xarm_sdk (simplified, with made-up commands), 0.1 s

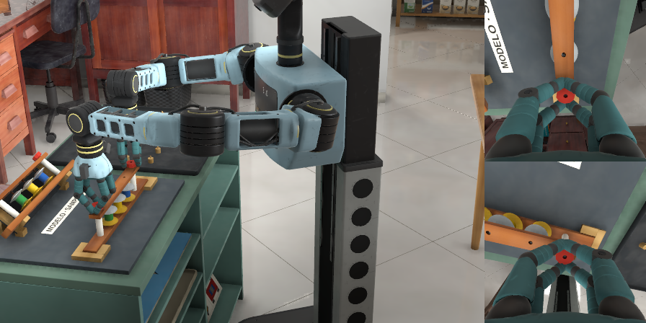R 454 -124 111, -1 0 -100, -19 -98 0, 0, tips 19 -5 129, 19 3 129, -19 4 130, -19 -3 129. L 562 86 111, 0 1 -100, -87 49 0, 0, tips 19 2 129, 19 -5 130, -19 -5 130, -19 7 131. Base. Camera 603 1657 947, -22 -87 -43, -97 26 -2
right.set_servo_cartesian([454.5, -124.5, 110.8, -180.0, 0.4, -11.1])
right.set_gripper_position(0)
right.move_thumb(19.1, -4.6, 129.1)
right.move_index(18.6, 2.8, 128.8)
right.move_middle(-18.6, 3.5, 130.1)
right.move_ring(-18.6, -3.0, 129.1)
left.set_servo_cartesian([561.8, 86.0, 111.3, 179.8, 0.3, -119.7])
left.set_gripper_position(0)
left.move_thumb(18.8, 2.0, 129.0)
left.move_index(18.6, -4.9, 130.4)
left.move_middle(-18.6, -4.5, 130.4)
left.move_ring(-18.6, 6.5, 130.6)
base.move(0.0, 0.0, 0.0)

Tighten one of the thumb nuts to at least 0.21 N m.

right.set_servo_cartesian([454.6, -124.3, 113.2, -180.0, 0.3, -11.1])
right.move_thumb(18.2, 0.2, 127.0)
right.move_index(18.6, -4.6, 125.3)
right.move_middle(-18.6, -7.4, 123.8)
right.move_ring(-18.6, 6.3, 124.0)
left.set_servo_cartesian([562.1, 86.1, 113.7, 179.8, 0.2, -119.7])
left.move_thumb(18.8, -5.0, 126.0)
left.move_index(18.6, 9.2, 122.4)
left.move_middle(-18.6, 9.5, 122.4)
left.move_ring(-18.6, -8.4, 122.6)
base.move(0.2, 0.1, 0.0)
